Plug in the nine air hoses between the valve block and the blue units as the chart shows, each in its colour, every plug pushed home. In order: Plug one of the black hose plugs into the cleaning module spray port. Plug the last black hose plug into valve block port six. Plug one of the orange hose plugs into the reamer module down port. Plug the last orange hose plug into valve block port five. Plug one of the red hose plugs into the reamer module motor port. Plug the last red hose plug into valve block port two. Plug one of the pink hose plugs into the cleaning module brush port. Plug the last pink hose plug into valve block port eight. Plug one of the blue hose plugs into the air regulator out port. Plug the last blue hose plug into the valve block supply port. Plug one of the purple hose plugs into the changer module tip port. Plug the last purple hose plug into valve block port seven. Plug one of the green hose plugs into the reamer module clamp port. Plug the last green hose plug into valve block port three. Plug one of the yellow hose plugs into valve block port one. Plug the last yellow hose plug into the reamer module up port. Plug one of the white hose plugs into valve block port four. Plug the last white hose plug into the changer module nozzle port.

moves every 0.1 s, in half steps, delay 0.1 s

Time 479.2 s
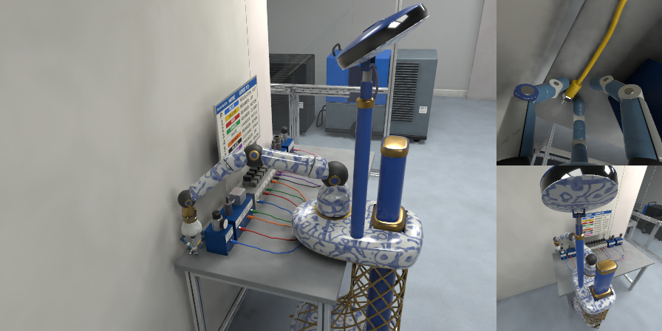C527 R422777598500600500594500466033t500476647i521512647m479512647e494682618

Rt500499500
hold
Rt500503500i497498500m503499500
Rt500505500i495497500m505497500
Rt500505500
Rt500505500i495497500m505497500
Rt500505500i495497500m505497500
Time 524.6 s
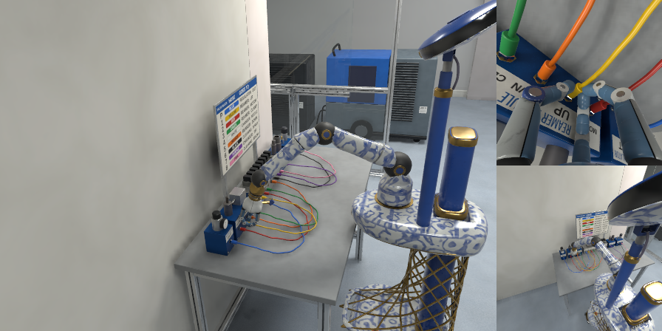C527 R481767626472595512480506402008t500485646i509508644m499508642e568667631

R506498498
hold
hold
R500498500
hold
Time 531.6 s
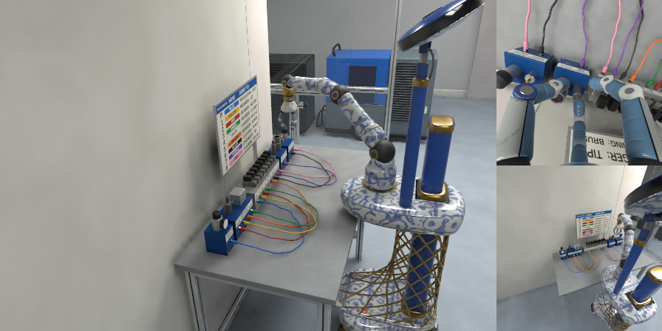C527 R544711779500600500443500418034t500476646i522512647m478513646e599653721

B536439500
B536438500
B535440500
B533443500
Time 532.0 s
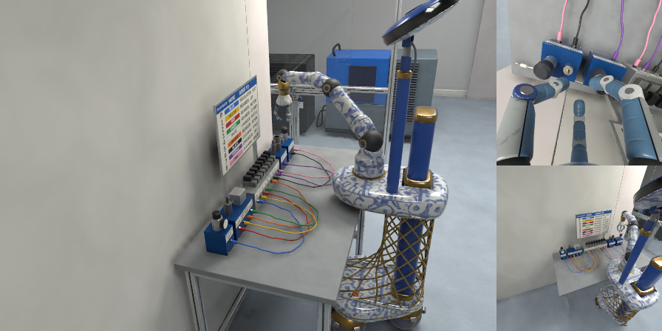C527 R539711809500600500443500418034t500476646i522512647m478513646e595654750

B532445500
B528451500
B525456500
B521463500
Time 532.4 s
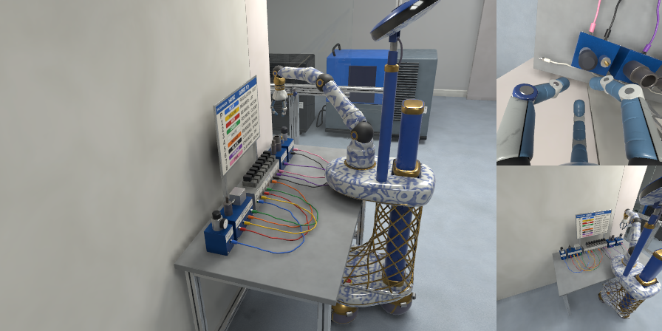C527 R536711833500600500443500418034t500476646i522512647m478513646e591654775

B517470500
B513477500
B509486500
B504494500
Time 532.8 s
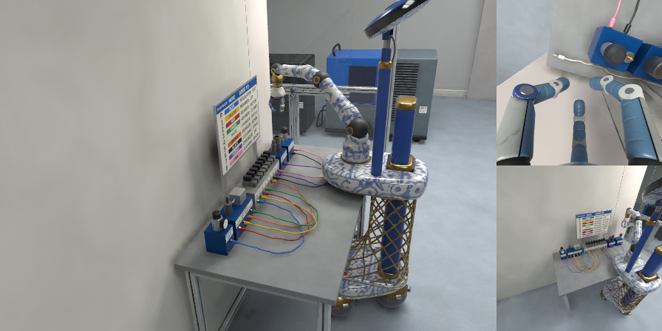C527 R534711845500600500443500418034t500476646i522512647m478513646e590654786

hold
hold
hold
hold
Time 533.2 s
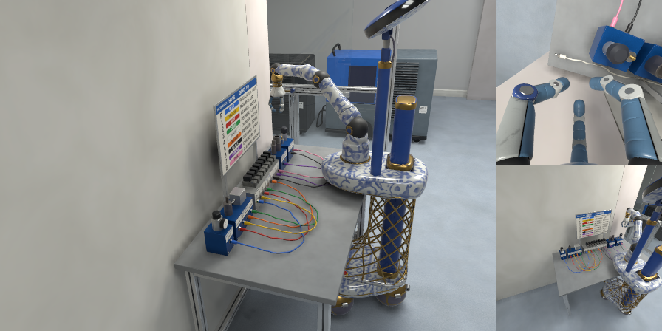C527 R534711845500600500443500418034t500476646i522512647m478513646e589653786

hold
R499518506500514500500
R500538513500530500500
R500546516500538500500
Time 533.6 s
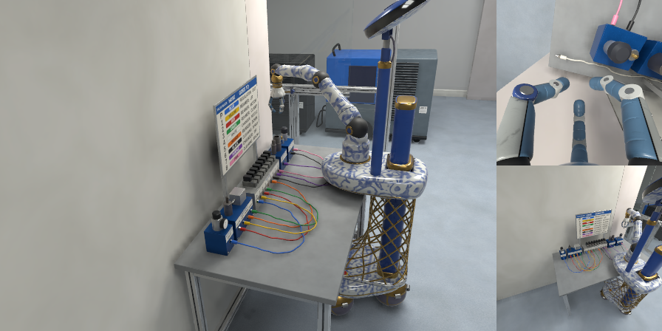C527 R534715846500600500435500424034t500476646i522512647m478513646e589655787

R500546516500538500500
R499546514500538500500
R497546515500538500500
R500546516500538500500
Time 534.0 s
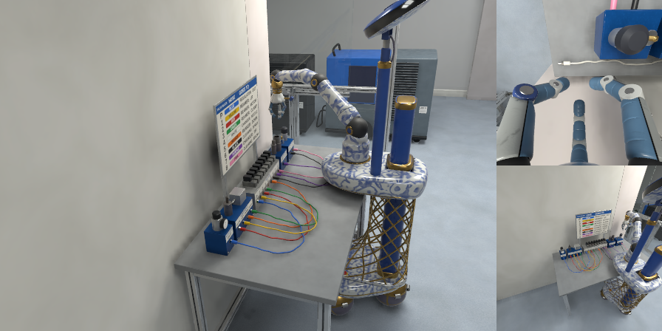C527 R533725849500600499416500445034t500476646i522512647m478513646e587659789

R500546516501538502500
R499546514503538500500
R499546514502536499500
R497546515500536500500
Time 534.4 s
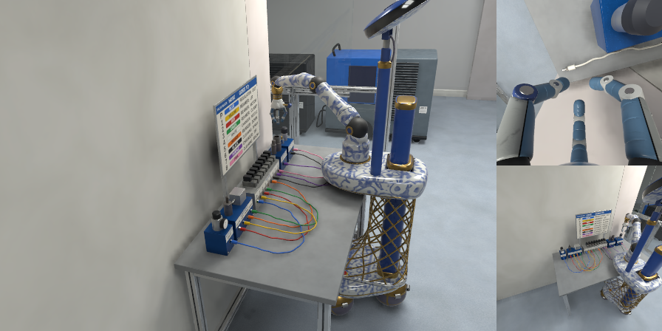C527 R533735853500600500404500470034t500476646i522512647m478513646e585664791

R500546516500538500500
R500546516500538500500
R499546514501538502500
R499546514503538500500
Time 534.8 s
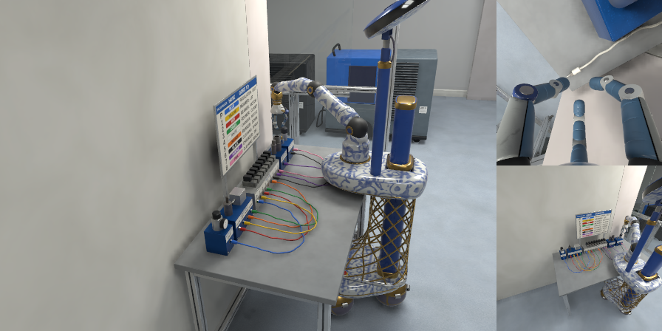C527 R533745856500600499400500498034t500476646i522512647m478513646e583670794

R499546511502538499500
R499548511500538500500
R500548510500536500500
R499550508501532502500
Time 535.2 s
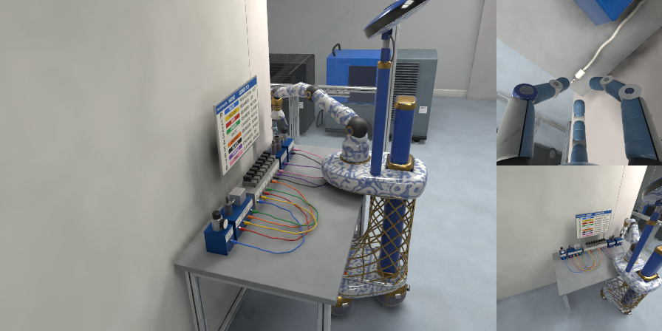C527 R533755859500600499403500526034t500476646i522512647m478513646e581677796

R499554506501526502500
R501554504500516500500
R500546503
R500528500
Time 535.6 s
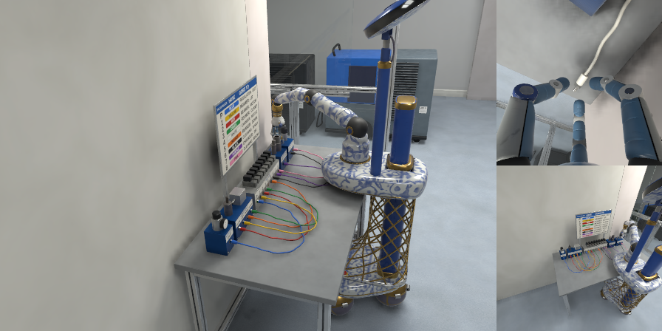C527 R533766860500600499407500538034t500476646i522512647m478513646e580683797

hold
hold
hold
R489516509500498500500
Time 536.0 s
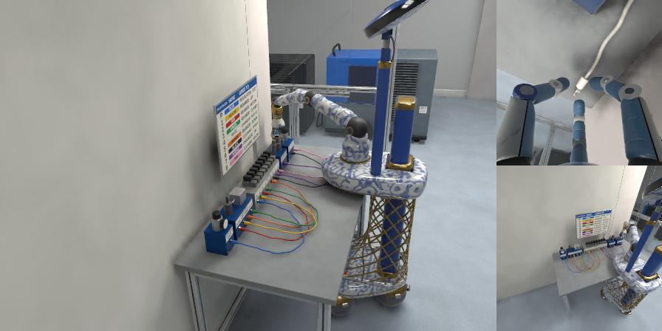C527 R533767860500600500407500538034t500476646i522512647m478513646e580683797

R480532516500496500500
R485542513
R495540504
R500530500
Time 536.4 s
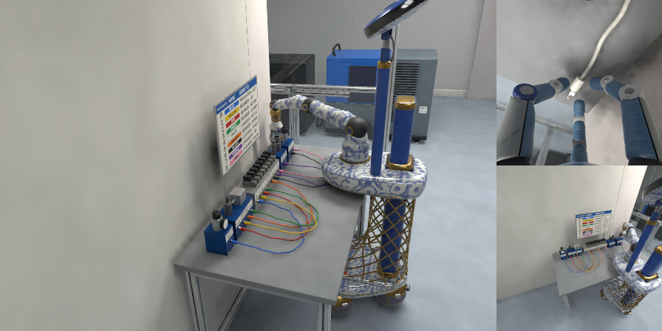C527 R530774862500600499407500536034t500476646i522512647m478513646e578696798

R498520501
hold
R500502500
hold
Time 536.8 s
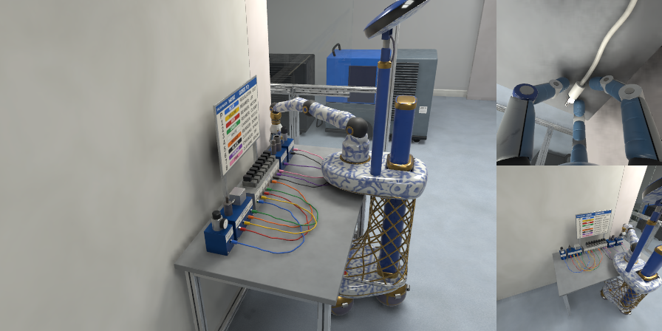C527 R530777862500600500407500536034t500476646i521512646m478513646e578697798

hold
Rt500504500i496498500m503498500
hold
Rt500504500i496498500m503498500
Rt500504500i496498500m504498500
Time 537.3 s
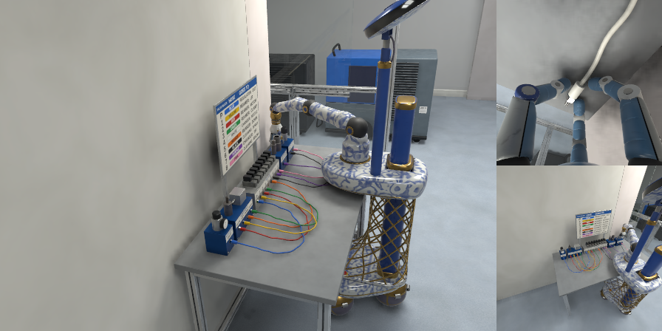C527 R530777862500600500407500536028t500479646i519511646m480511646e578697798

Rt500504500i496498500
Rt500505500i496498500m504498500
Rt500499500i496497500m499500500
Rt500501500i500499500m500499500
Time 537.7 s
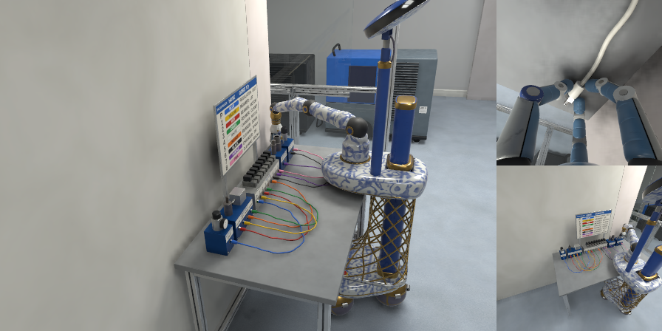C527 R530777862500600500407500536021t500482647i515509647m483510647e578697798

Rt500513494i486491492m515491492
Rt500525486i473484480m529483481
Rt500532479i464479468m536479470
Rt500526484i473481477m522484482
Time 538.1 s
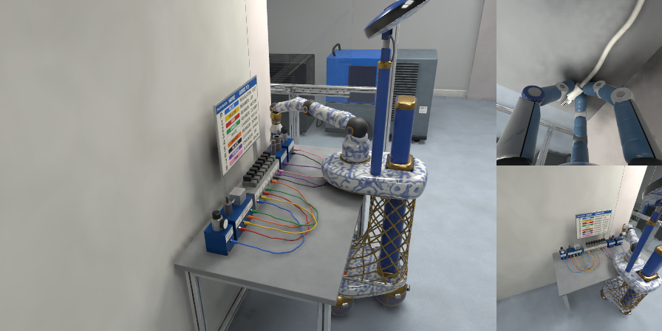C527 R530777862500600500407500536008t500484646i508509644m496508641e578697798

Rt500523488i479484483m515486488
Rt500523487
hold
hold
R500474500
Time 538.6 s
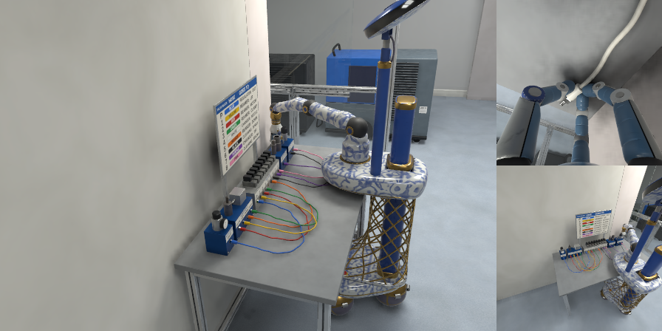C527 R530777862500600500407500536008t500484646i508509644m496508642e578697798

R502446499
R505418496504498499500t500524486i477482481m516485486
R507402496507498496500t500523487i478483483m515486487
R512394493513498494500t500524486i477482481m516485486
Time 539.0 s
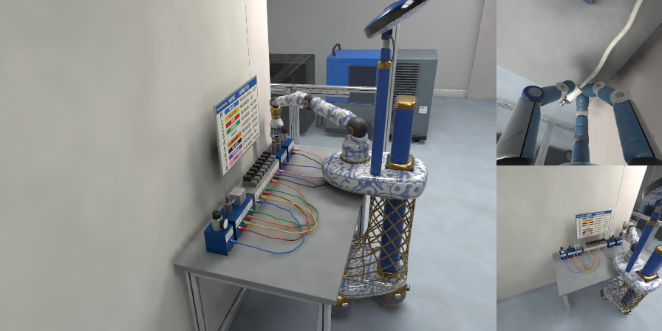C527 R531762861501600503406500535008t500484646i508509644m496508642e579684796

R517394489519496492500
R519402485526492491500t500527483i474480476m519483481
R520412486531490488500t500530480i471479472m522481478
R517408486534488488500t500531479i470478470m524481476
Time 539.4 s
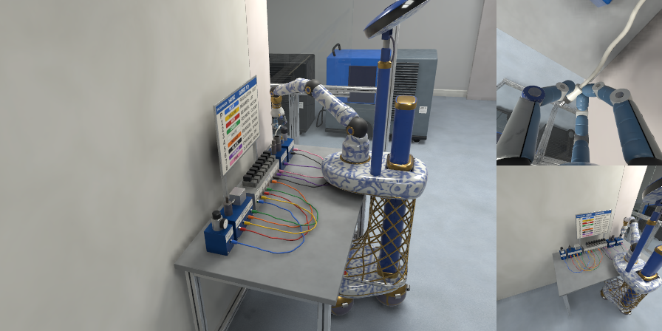C527 R535741859506597522405499530008t500485646i508509644m496508642e580660785

R513402487532486489500
R510394487529484492500
R508392488526484491500
R507392489526482494500
